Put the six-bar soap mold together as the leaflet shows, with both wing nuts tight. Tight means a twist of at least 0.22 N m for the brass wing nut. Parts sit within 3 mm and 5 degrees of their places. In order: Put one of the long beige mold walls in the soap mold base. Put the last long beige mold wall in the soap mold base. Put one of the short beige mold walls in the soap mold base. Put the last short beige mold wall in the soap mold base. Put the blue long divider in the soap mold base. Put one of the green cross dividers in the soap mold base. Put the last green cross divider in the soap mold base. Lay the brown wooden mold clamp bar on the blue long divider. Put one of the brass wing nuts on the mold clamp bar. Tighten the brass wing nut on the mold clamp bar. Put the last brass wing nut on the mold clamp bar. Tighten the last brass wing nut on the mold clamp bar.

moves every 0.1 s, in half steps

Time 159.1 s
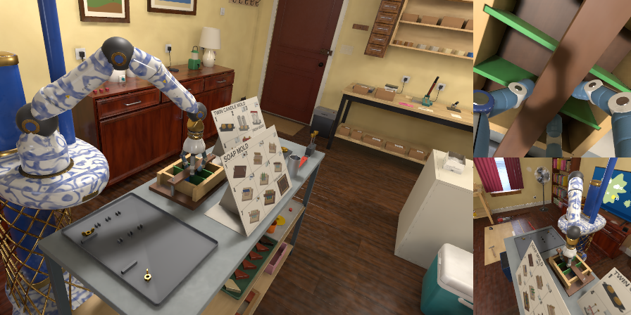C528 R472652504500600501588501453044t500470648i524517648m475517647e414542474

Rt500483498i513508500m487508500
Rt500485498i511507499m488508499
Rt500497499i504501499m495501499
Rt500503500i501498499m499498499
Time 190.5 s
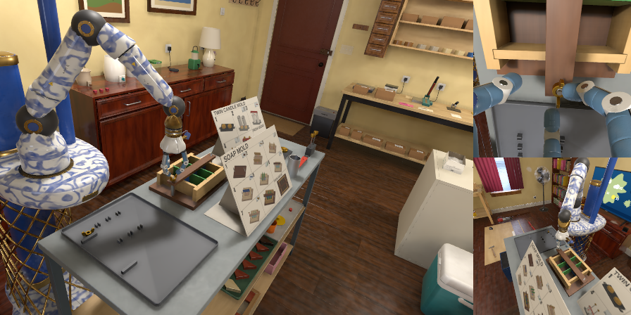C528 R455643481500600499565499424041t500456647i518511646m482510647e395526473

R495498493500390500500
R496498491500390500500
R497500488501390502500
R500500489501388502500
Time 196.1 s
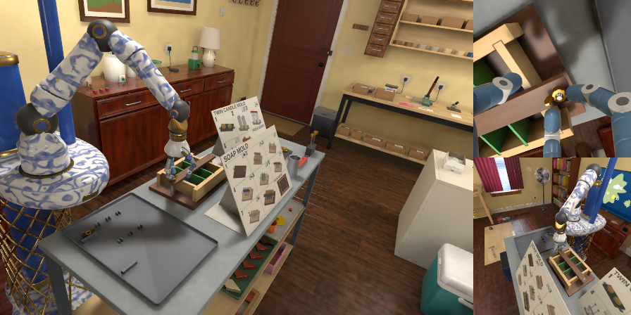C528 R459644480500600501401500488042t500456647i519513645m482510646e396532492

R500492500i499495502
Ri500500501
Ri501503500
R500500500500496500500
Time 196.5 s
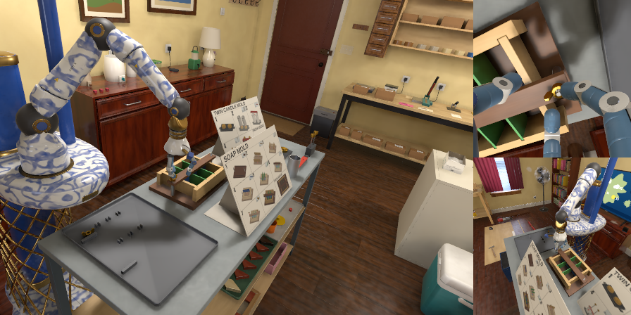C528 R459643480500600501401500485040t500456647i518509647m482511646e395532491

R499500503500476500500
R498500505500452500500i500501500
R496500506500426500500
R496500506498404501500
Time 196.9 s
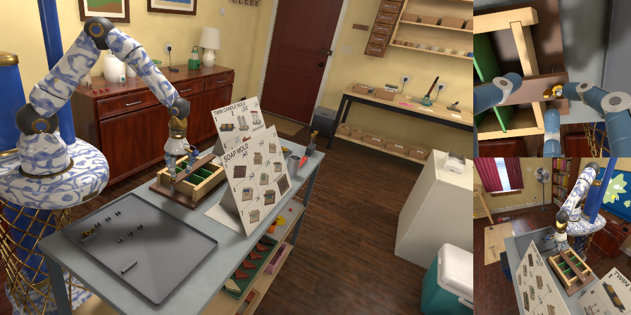C528 R459643481499600501413500452041t500456647i518510647m482510646e395531489

R494498507498394501500
R491498506500392500500
R491500504501392502500
R492500501501392502500
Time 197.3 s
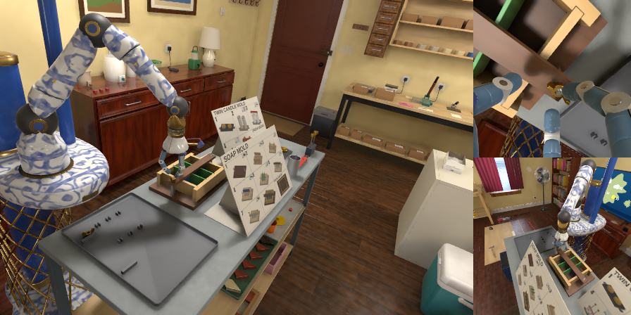C528 R458643482499600499466499406041t500456647i518510647m482510646e395529483

R491500499500392500500
R490500497500392500500
R490498497501392502500e498494479
R491498495501392502500
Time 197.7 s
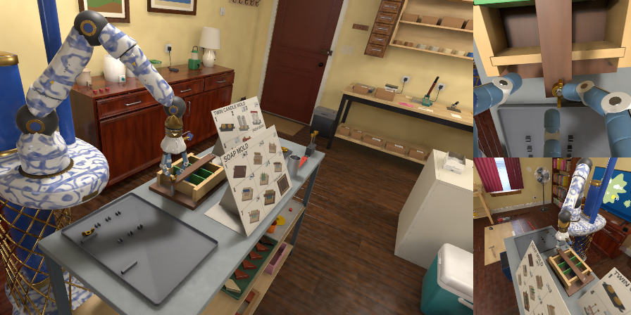C528 R455643481500600499556499417041t500456647i518510647m482510646e394527477

R493500494500392500500
R496500491500392500500
R498500490500392500500
R498500490500392500500
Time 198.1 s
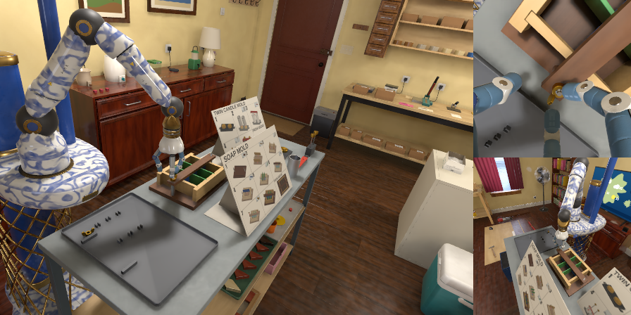C528 R455643479501600499599499485041t500456647i518510647m482510646e394525471

R500500489501392502500
R503500490499392503500
R505500491500392500500
R506498493500392500500
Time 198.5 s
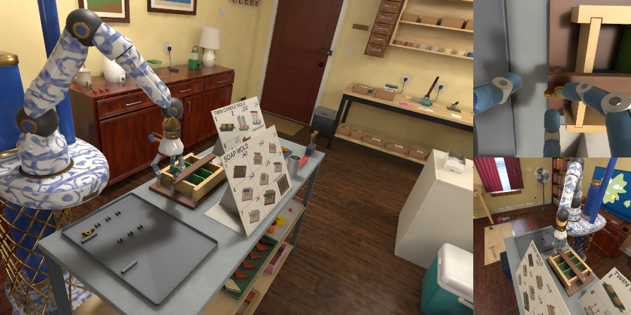C528 R455643477501600500578499563041t500456647i518510647m482510646e395526464

R507498495500392500500
R509500496500392500500
R509500496500394500500
R508500499500392500500e510506481
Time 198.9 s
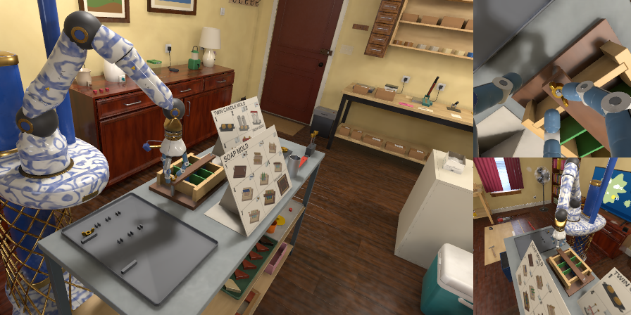C528 R457643476501600501506499600041t500456647i518510647m482510646e398527458

R509500501500392500500
R508500503500392500500
R508500503500392500500
R507500508500392500500
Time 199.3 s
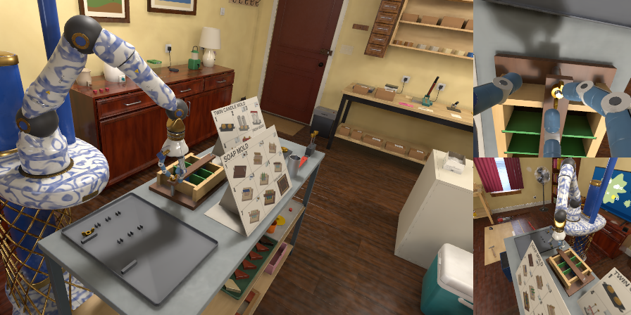C528 R459643477500600501430499572041t500456647i518510647m482510646e400529453

R506500509500392500500
R503500507500396500500
R500506506502416499500
R500514506502440499500
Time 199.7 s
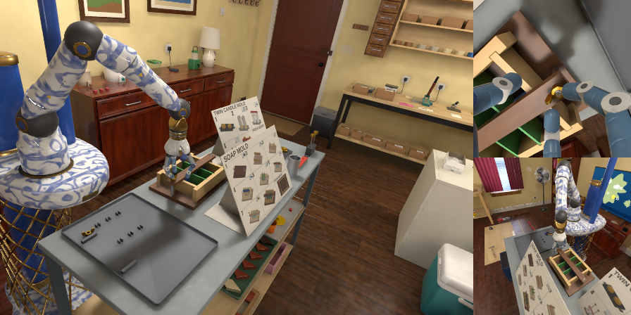C528 R460643479499600501400499505041t500456647i518510647m482510646e403532447

R500520504500464500500
R500522500
R499514498500522500500
R500506494500556500500
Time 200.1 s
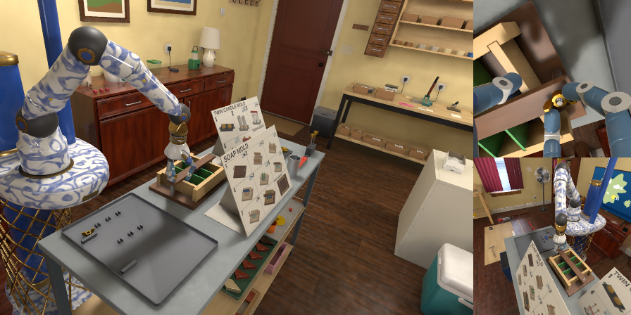C528 R460647479499600501400499495041t500456647i518510647m482510646e406534447

R497500493499586498500
R494500491499606498500
R495500493500612500500i500502500
R495500493500614500500i500504500m501498501
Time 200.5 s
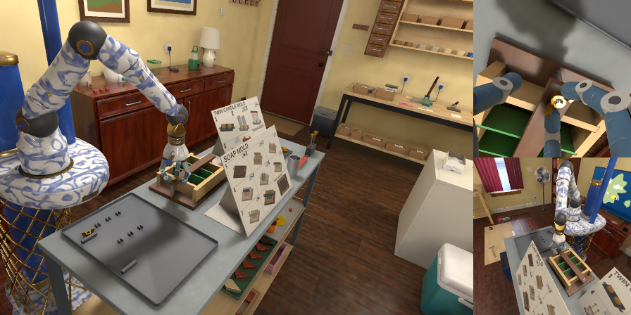C528 R459648478500600501417500556041t500456647i518509647m481511646e403531452

R491500495500614500500i499505500m502497501
R490500496500614500500i499505500m502496501
R490498497500614500500i499504500m503495499e487490538
R489500500500614500500m503496498
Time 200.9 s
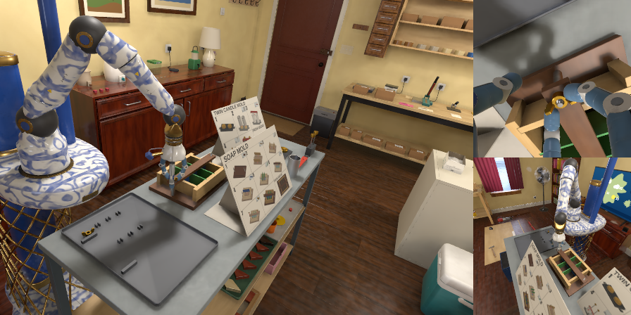C528 R457648476501600501501499600042t500456647i518513647m482510648e400528459

R491500504500614500500
R491500504500614500500
R491498506500614500500
R495498509500614500500
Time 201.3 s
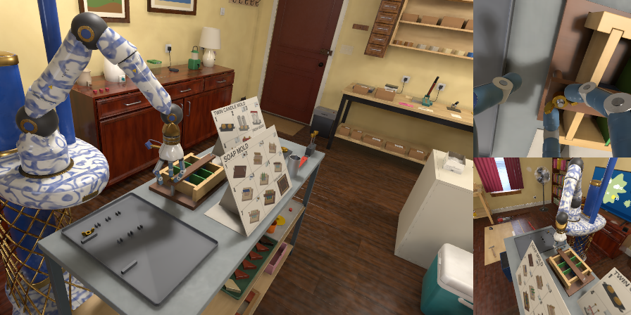C528 R455648477501600500577499564041t500456647i518513647m483509647e398527466

R495500509500612500500
R497500510500608500500
R499500507500590500500
R500500504500564500500
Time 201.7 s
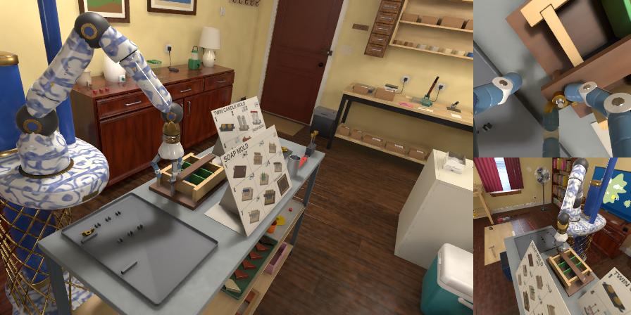C528 R454648479501600499599499490041t500456647i518513647m483509647e397527473

R501498502500534500500
hold
R500500500500502500500
hold
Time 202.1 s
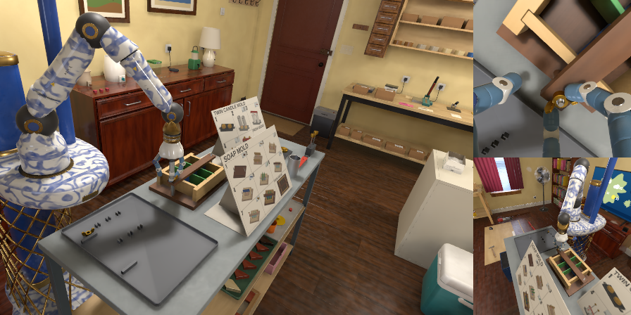C528 R454648480500600499597499475041t500456647i519513647m483509647e397528474

hold
R500498500502514499500
R501500502503530501500
R501500504503536501500
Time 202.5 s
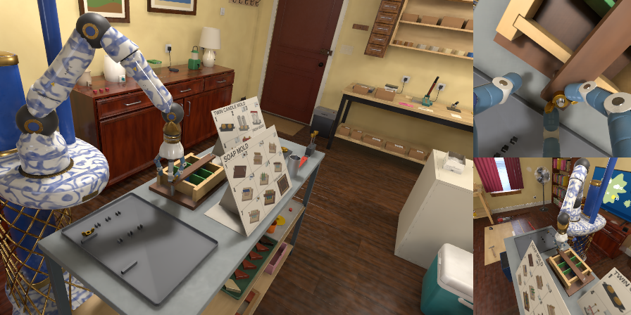C528 R455648480500600500592500461041t500456647i519513647m483509647e397528475

R501500504500536500500
R501500502500536500500
R501500504500536500500
R501500502500536500500
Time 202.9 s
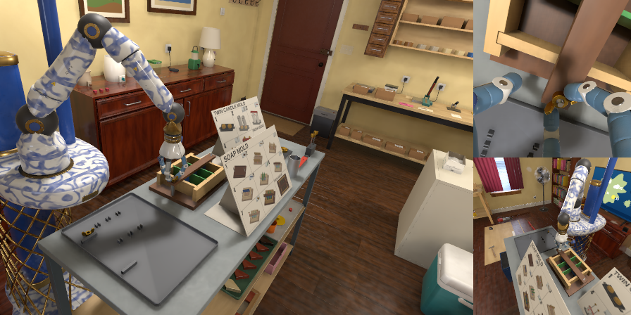C528 R455648481500600500578500437041t500456647i519512647m482509647e397528477

R501500502500536500500
R501500502500536500500i499497500m499502499
R501500502499534498500i498496500m498503499
R503500501499534498500i497496500m498502498
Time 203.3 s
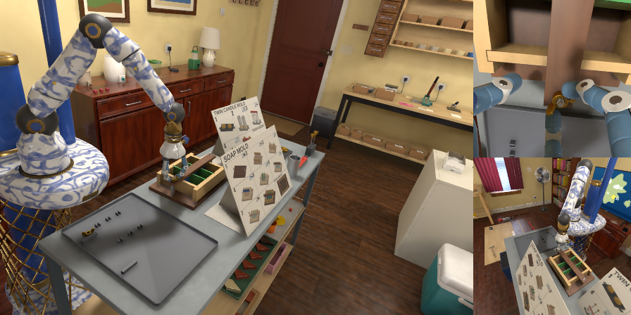C528 R455648481500600500558500419042t500456647i519508647m481513646e397529479

R503500501500536500500i496498500m499500499
R503500501500536500500i495502500m500497499
R501500502500536500500i494507499m502493500
R500500500500536500500e499504518
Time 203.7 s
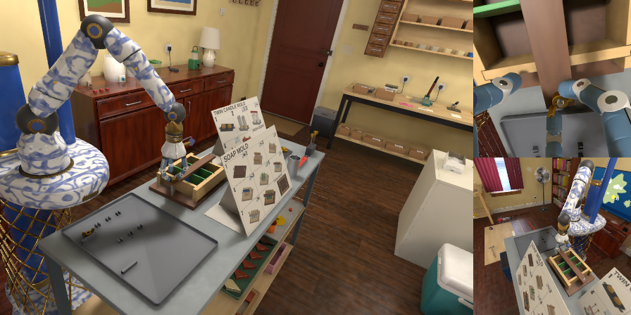C528 R456648482500600500537500407042t500456647i518506647m480514646e397529481

R502500499500536500500
R503500501500536500500i500507500m503494500
R502500499500534500500i499511499m504491499
R500500500500526500500i499514499m506487498
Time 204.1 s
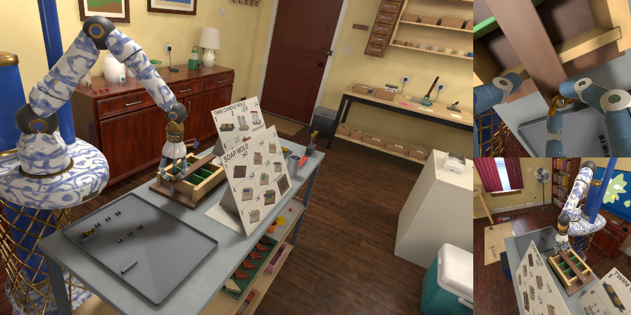C528 R457648482500600500512500401043t500456647i519506646m481515648e397530484

R500500500500518500500i499516499m507484496
R500500500500492500500i498516500m507481494
Ri497516502m506480493
hold
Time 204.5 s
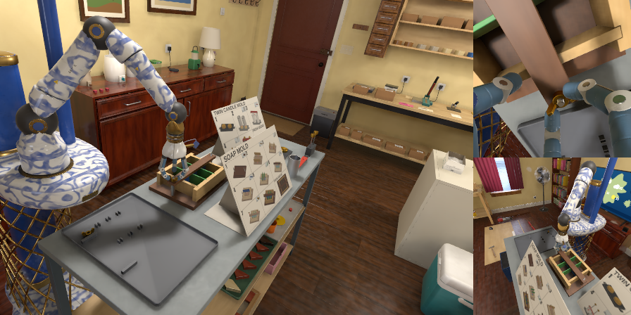C528 R457648482499600500512500401042t500456647i520510646m482511648e397530485

hold
hold
R498500501502476499500t500506500i505504500m502499499
R497500499502450499500t500512500
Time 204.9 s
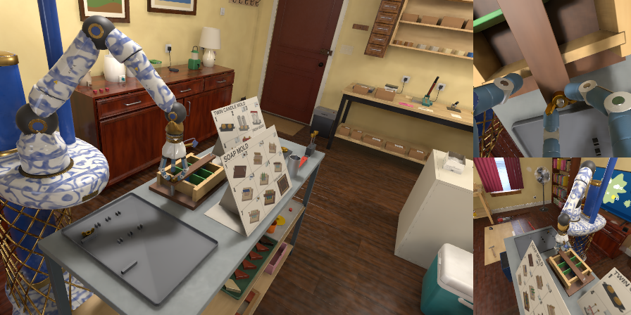C528 R456648482500600500525500403041t500459647i521513647m482510647e397530484

R497500499502446499500t500512500
R497500499500454500500t500501499i496498499m504498498
R497498499500472500500t500506500i501500500m493505500
R497498499500488500500
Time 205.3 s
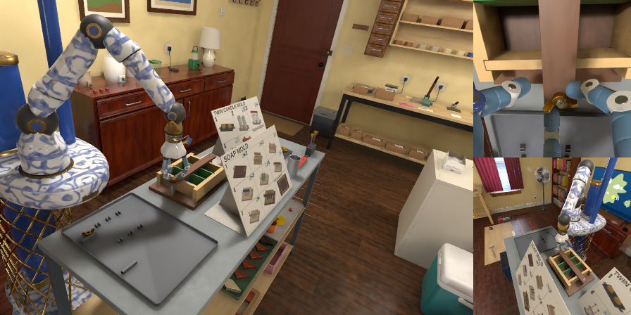C528 R456648482500600501552500414037t500468647i522513646m481511646e397529480

R499498498t500506500
hold
hold
hold
R500480500
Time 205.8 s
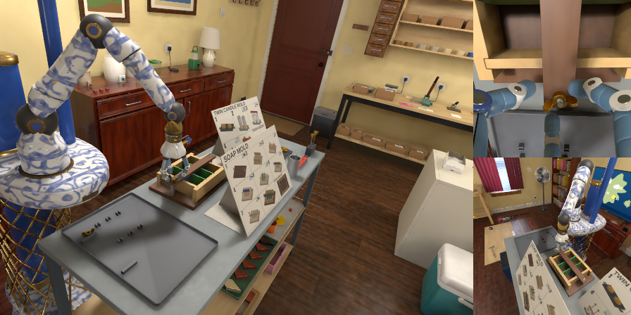C528 R456648482500600501552500415040t500472647i524514647m475514647e397529480

R500464500
R499472498
hold
hold
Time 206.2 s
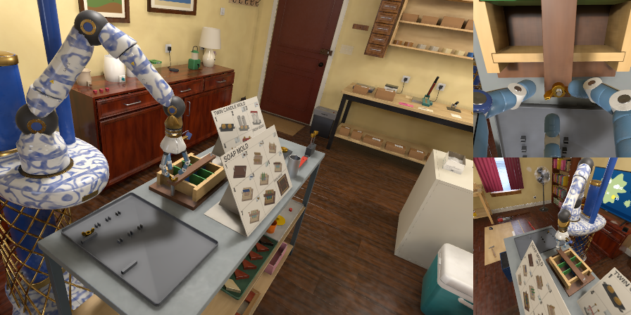C528 R456643481500600501552500415040t500472647i524514647m475514647e394527479

hold
R498478501
R496460491500504500500
R481472454500516500500
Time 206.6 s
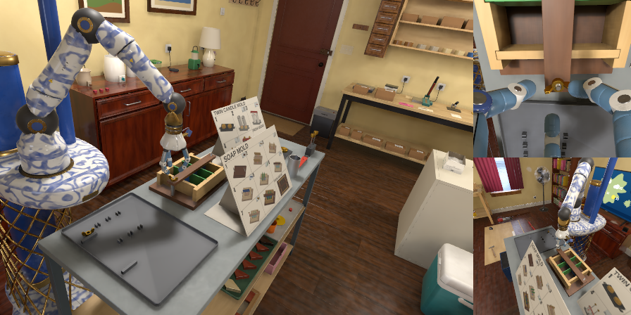C528 R455638481500600500551500414040t500472647i524514647m475514647e391525478

R466496416500528500500
R457512394501534502500
R455520389501536502500
R454524387500536500500
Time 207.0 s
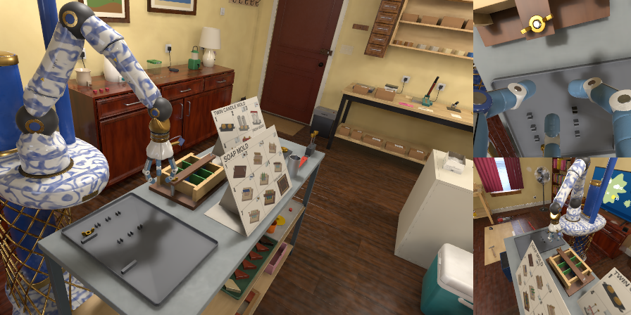C528 R447640460500600501529501404040t500472647i524514647m475514647e388522470

R454524385498536501500
R454522387498536501500
R454522387498538501500
R454524387498538501500
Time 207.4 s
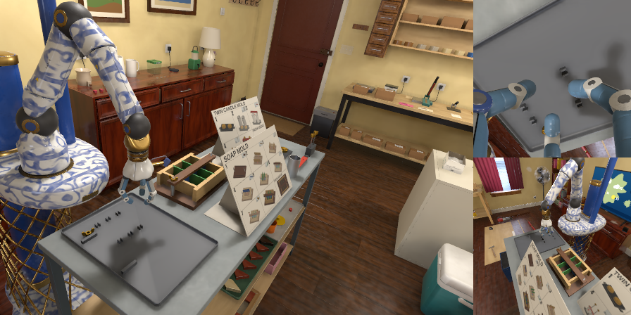C528 R438644438501600501505501400040t500472647i524514647m475514647e390522462

R454524387498536501500e526514462
R456524386498536501500e529518458
R456524386497536499500e529520449
R454524387497536499500
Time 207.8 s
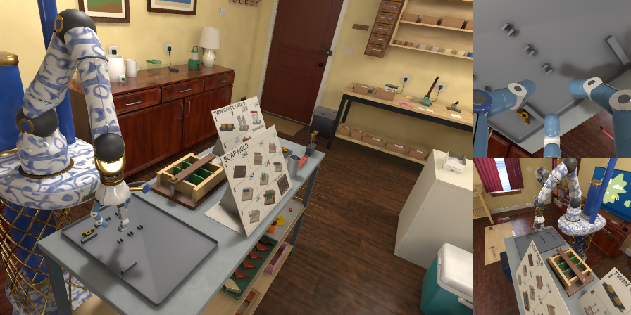C528 R427651409501600501473501404040t500472647i524514647m475514647e396526451

R454522387500538500500
R454522387500538500500
R454524387497536499500
R456522391497536499500
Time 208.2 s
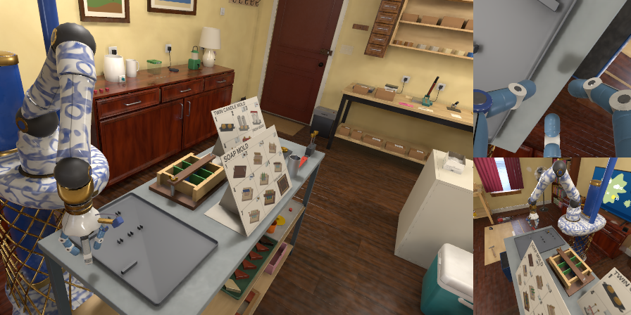C528 R417656384501600501447502415040t500472647i524514647m475514647e401533436

R459520398498534501500
R468516420498526501500
R478510446497516499500
R490504474497508499500
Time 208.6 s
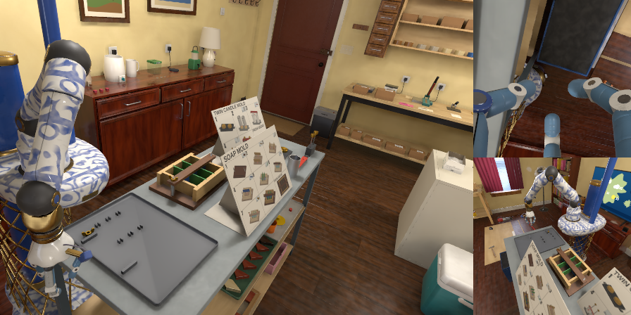C528 R410660367501600501432501427040t500472647i524514647m475514647e402540424

hold
R502500499
hold
hold
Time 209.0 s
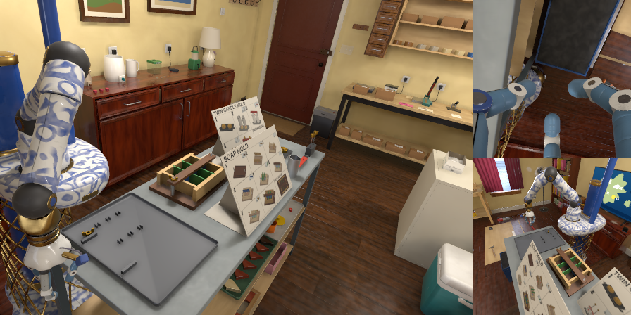C528 R410660365502600500430501428040t500472647i524514647m475514647e402541423

B497503500
B493509500
B488515500
B483521500
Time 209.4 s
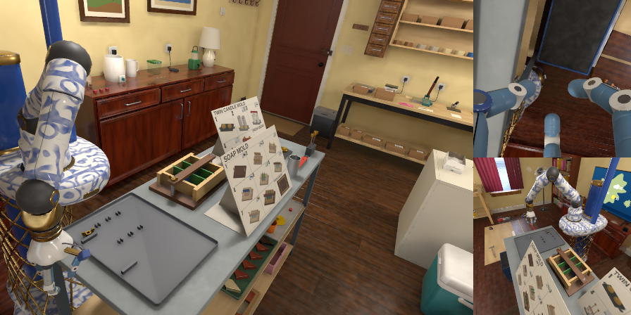C528 R409660370502600500430501428040t500472647i524514647m475514647e402541428

B478526500
B475529500
B473532500
R500500500 B472534500
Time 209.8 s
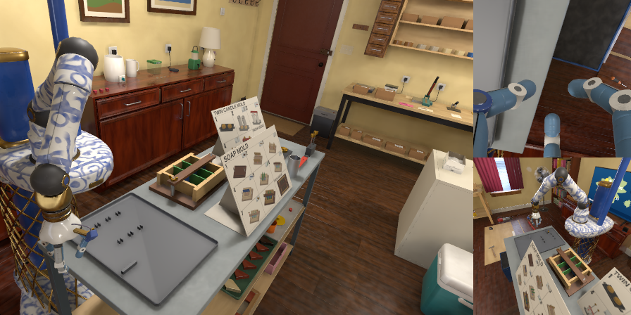C528 R406660386502600500430501428040t500472647i524514647m475514647e399541444

B471535500
B472534500
B474532500
B476529500
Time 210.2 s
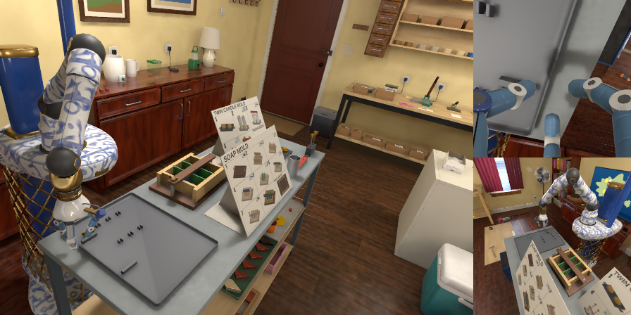C528 R404660405502600500430501428040t500472647i524514647m475514647e396541463

B479525500
B483520501
B488514500
B493508500
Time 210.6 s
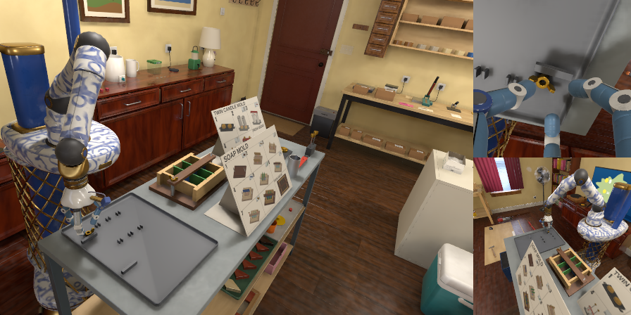C528 R402660417502600500430501428040t500472647i524514647m475514647e394541475

hold
hold
hold
hold
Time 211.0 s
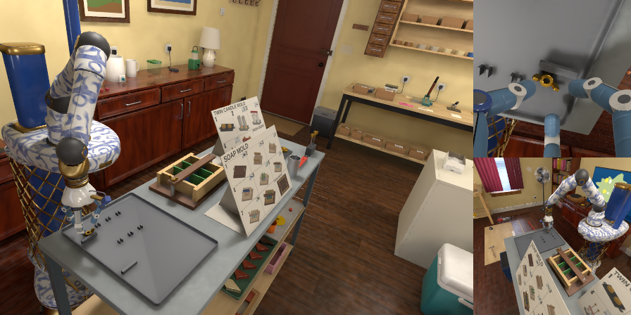C528 R402660418502600500430501428040t500472647i524514647m475514647e394541476

Rt500490500i494497500m506496500
Rt500479500i491495500m510494500
Rt500479500i490495500m510494500
Ri493496500
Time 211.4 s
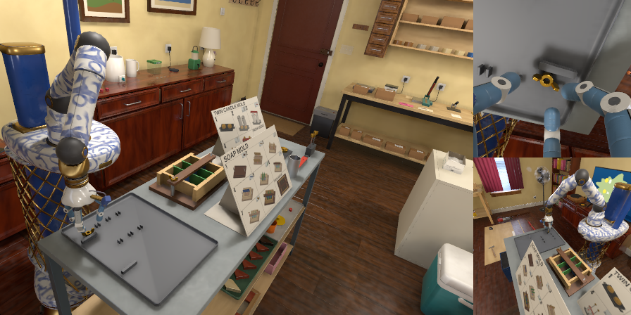C528 R402660418502600500430501428041t500452647i516509647m484509647e394541476

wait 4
Rm501500500
hold
hold
R500502500
R500506500
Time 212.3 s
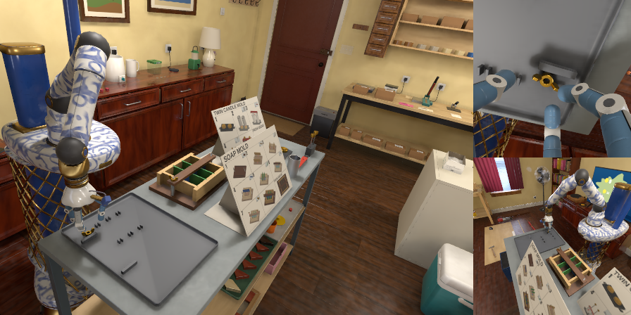C528 R402660418502600500430501428039t500450647i514508647m487508647e394541476

R500510500
R500512500
R500510500
R500510500
